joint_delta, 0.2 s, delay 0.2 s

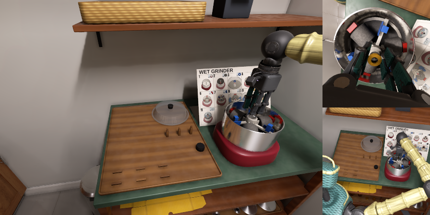R joints 131 50 58 105 -65 -86 -60, 702 -277 216, 0 0 -100, 96 29 0, 32. Torso joints 559. Base. Head 8 34. Camera 138 11 566, 82 11 -56, 14 -99 0

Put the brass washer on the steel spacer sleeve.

R492501491508490517504468 B500500500 E500500
